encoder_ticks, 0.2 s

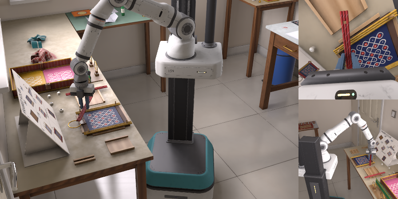R joints 57 54 98 -1 29 -56, 361 -461 57, -1 1 -100, 0 100 1, 19. Torso joints 573. Base. Camera 1871 86 1037, -85 -12 -52, -13 99 -2
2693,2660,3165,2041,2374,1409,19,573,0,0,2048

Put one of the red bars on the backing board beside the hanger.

2658,2676,3123,2049,2401,1278,0,573,0,0,2048
